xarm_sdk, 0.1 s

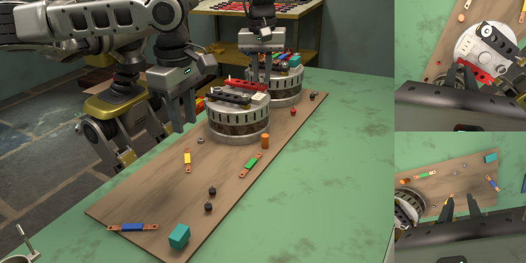R 510 -290 1033, 0 0 -100, 3 -100 0, 31. L 504 35 1002, 0 0 -100, -94 -35 0, 19. Base. Camera 890 -689 1338, -56 64 -52, 79 61 -10
right.set_servo_cartesian([510.4, -290.2, 1033.1, -179.9, 0.0, 1.7])
right.set_gripper_position(240)
left.set_servo_cartesian([503.8, 34.9, 1002.3, 179.9, 0.3, -69.3])
left.set_gripper_position(144)
base.move(0.0, 0.0, 0.0)

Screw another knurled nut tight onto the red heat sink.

right.set_servo_cartesian([510.5, -290.2, 1033.0, -179.9, 0.1, 1.7])
left.set_servo_cartesian([503.7, 34.9, 993.3, 179.9, 0.1, -69.4])
left.set_gripper_position(99)
